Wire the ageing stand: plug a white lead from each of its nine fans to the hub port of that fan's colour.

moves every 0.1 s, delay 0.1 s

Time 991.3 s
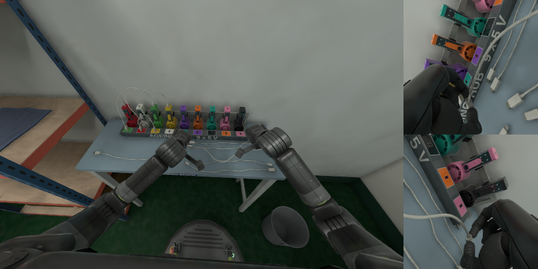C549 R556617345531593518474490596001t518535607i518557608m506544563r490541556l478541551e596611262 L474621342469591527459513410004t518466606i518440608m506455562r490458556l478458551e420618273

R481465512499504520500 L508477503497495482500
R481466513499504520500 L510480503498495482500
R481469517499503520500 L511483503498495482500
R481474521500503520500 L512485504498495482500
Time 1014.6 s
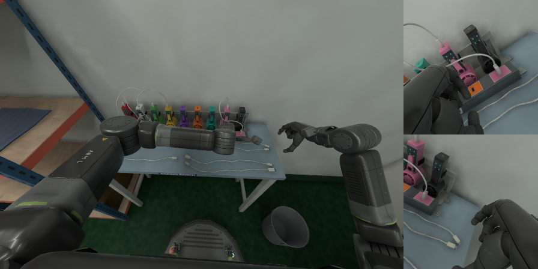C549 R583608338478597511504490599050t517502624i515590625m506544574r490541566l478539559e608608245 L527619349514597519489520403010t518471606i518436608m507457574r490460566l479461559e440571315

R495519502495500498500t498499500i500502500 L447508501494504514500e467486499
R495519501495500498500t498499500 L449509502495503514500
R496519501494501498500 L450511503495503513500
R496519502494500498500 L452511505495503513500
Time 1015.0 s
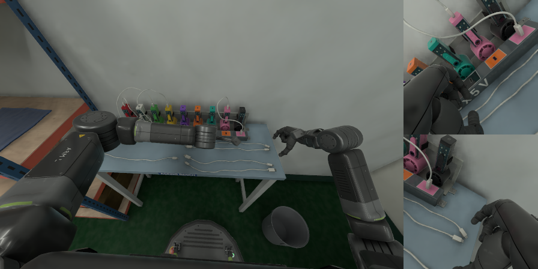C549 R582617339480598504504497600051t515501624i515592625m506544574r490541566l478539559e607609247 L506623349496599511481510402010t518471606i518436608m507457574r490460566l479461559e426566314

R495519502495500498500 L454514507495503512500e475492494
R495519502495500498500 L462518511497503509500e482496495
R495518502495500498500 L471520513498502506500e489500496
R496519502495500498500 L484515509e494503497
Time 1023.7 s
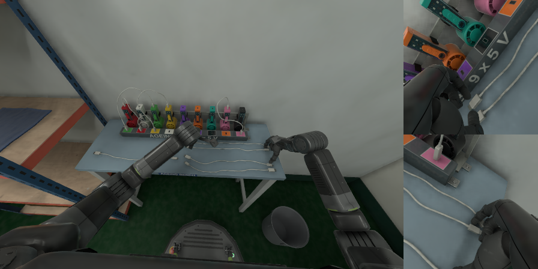C549 R580636341486599490505510599052t515501624i515592625m507543575r490540566l479539560e603611250 L486633355480598505475500403010t518471606i518436608m507457574r490460566l479461559e427610288

R498498487t500502500i500495497
R500491494501499498500t500505497i500489488
R502484504502497496500t500510490i501486483
R503485510503494492500t500513483i501489486
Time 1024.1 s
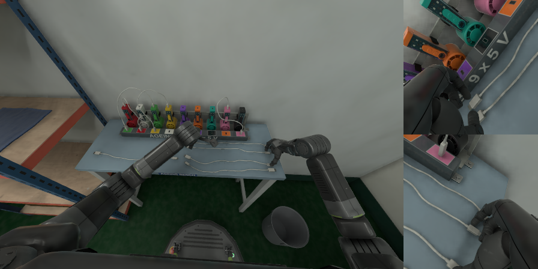C549 R580636338487599491505510599047t515503624i515586621m507543575r490540566l479539560e604611246 L486633355480598505475500403010t518471606i518436608m507457574r490460566l479461559e427610288

R504493511504491489500i501490493
R505499511505489486500t501510490i501490498
R506500511506488485500t501510496i501488500
R506500511506488485500t502510499i501495500
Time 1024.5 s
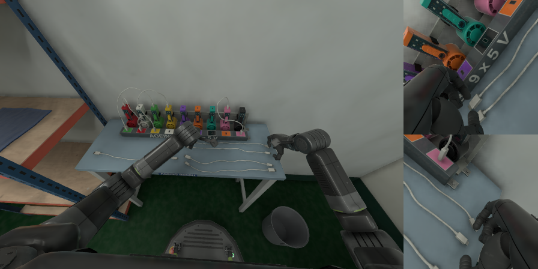C549 R582632342501600496494505600026t516517608i517572608m507543575r490540566l479539560e606608250 L486633355480598505475500403010t518471606i518436608m507457574r490460566l479461559e427610288

R505501510506489485500t501509500i500495500
R503500506504493490500t501506500i500497500
R500499502t500505500
Rt500499499i501496499m500500499l500500499
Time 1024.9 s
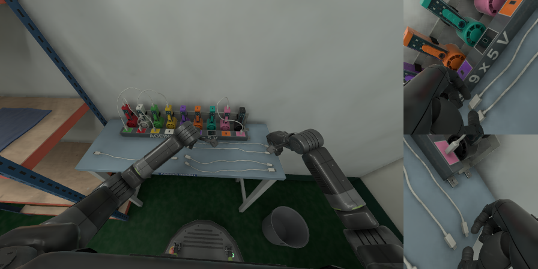C549 R585633346520598504480500598011t517528607i518564608m507543575r490540566l479539560e608607251 L486633355480598505475500403010t518471606i518436608m507457574r490460566l479461559e427610288

Rt500498500i500499500l501500500
Rt500501500l501500500
R498501499500504501500t500504499i500496499m500500499r500500499l500500499
R495504497500511503500t500504500i500499500m500500501r499500500l499500500
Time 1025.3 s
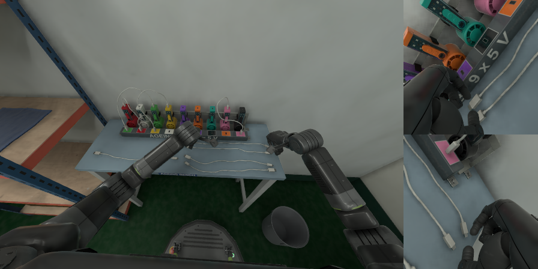C549 R585633347521598505480500598009t517528606i518562608m507543574r490540566l479539559e608606251 L486633355480598505475500403010t518471606i518436608m507457574r490460566l479461559e427610288

R493507496500516505500t501503499i501496499m499500500l499500500
R493508496500517506500t500501501i500502501m500500501r500500501l500500501
R494509496499516505500
R494510496499515504500
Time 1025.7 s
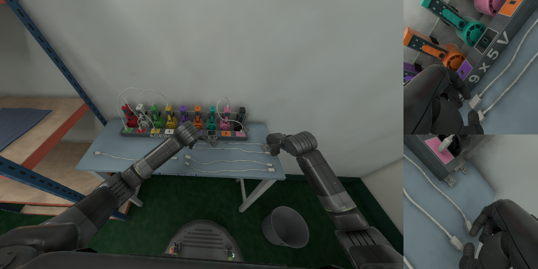C549 R583636346515599501498499600003t518533606i519559607m506543574r490540566l478539559e604610251 L486633355480598505475500403010t518471606i518436608m507457574r490460566l479461559e427610288

R495511497500511503500
R497512498500506502500
R499510499
R499506500
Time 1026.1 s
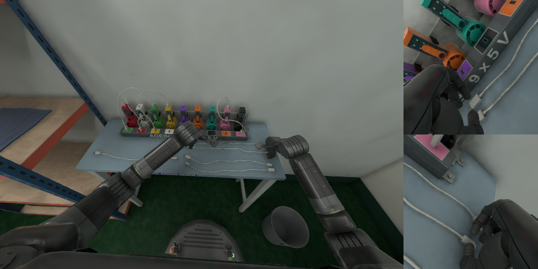C549 R581641344510600498515500599005t518533607i518562608m507543574r490540566l478539560e599614250 L486633355480598505475500403010t518471606i518436608m507457574r490460566l479461559e427610288

hold
hold
Rt500503500i500498501
Rt500505500i500496501
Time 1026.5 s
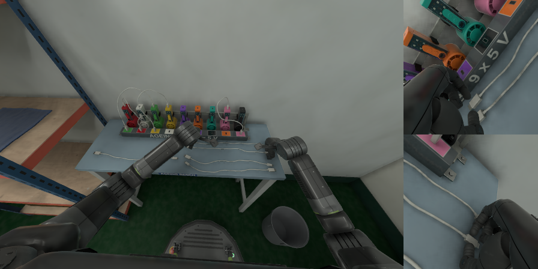C549 R581642345510600499515500599004t517533607i518561607m507543574r490540566l478539560e598615250 L486633355480598505475500403010t518471606i518436608m507457574r490460566l479461559e427610288

hold
Rt500499500i499500500
Rt501505496i501494497m500500499r500500499l501500499
Rt502512492i503488493m500500497r500500497l501500497
